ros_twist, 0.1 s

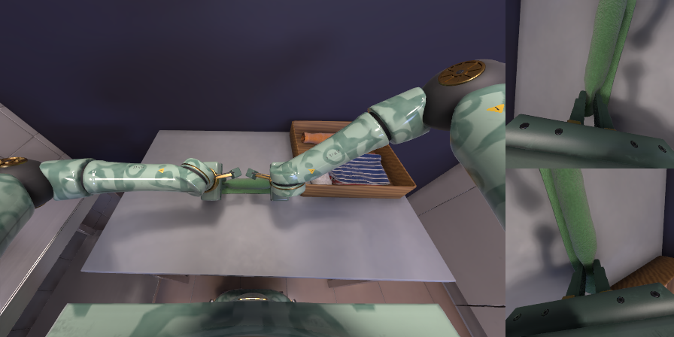R 476 -75 836, 49 3 -87, 87 0 49, 15. L 478 107 836, 49 -15 -86, -87 1 -49, 15. Base. Head 0 52. Camera 152 0 1338, 62 0 -79, 0 -100 0

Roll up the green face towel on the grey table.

right_twist: {linear: {x: -0.015, y: -0.004, z: -0.002}, angular: {x: 0.01, y: -0.32, z: 0.00}}
right_gripper: {position: 0.013}
left_twist: {linear: {x: -0.024, y: -0.001, z: -0.004}, angular: {x: 0.00, y: -0.36, z: 0.00}}
left_gripper: {position: 0.013}
cmd_vel: {linear: {x: 0.000, y: 0.000}, angular: {z: 0.00}}
head: {pan: 0.00, tilt: 0.00}
